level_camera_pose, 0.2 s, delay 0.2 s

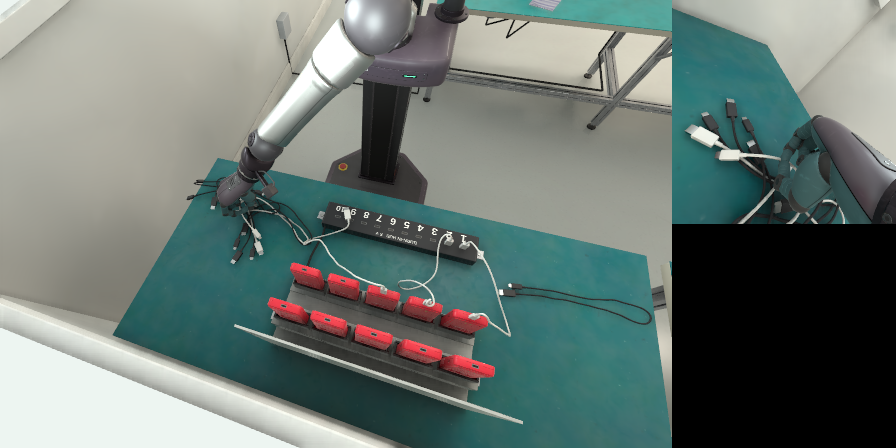R -302 726 409, -7 100 -5, -91 -9 -40, 0, tips 18 39 105, 20 49 107, 7 45 63, -10 43 56, -22 42 51. Base. Camera 754, -5 89 45, 100 6 0
R424682352493600495409491460000t500500500i500500500m500500500r500500500l500500500 B500500500

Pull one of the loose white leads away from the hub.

R421680354491600498401491493000t501509496i502493495m500499500l501499500
